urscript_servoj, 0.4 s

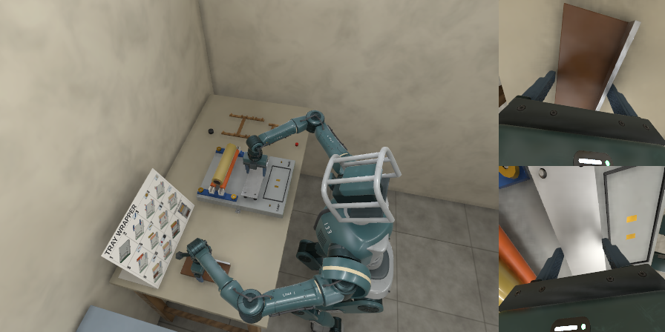R joints 108 52 -107 96 -79 87 132, 482 -278 98, 0 0 -100, -100 0 0, 73. L joints 91 31 -98 67 -86 83 -145, 582 218 22, 1 0 -100, 0 -100 0, 95. Torso joints 286. Base. Camera 210 626 1334, 20 -59 -78, -96 -26 -5
servoj([1.8880, 0.9152, -1.8614, 1.6753, -1.3804, 1.5168, 2.2977]) # right
rq_move(86) # right
servoj([1.5873, 0.5494, -1.7105, 1.1656, -1.5072, 1.4479, -2.5326]) # left
rq_move(35) # left
set_torso([0.286])
set_base([0.000, 0.000, 0.0000])

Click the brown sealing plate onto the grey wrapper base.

servoj([1.9318, 0.8796, -1.8129, 1.6326, -1.3913, 1.5411, 2.1549]) # right
rq_move(144) # right
servoj([1.5832, 0.5494, -1.7110, 1.1646, -1.5089, 1.4427, -2.5332]) # left
rq_move(69) # left
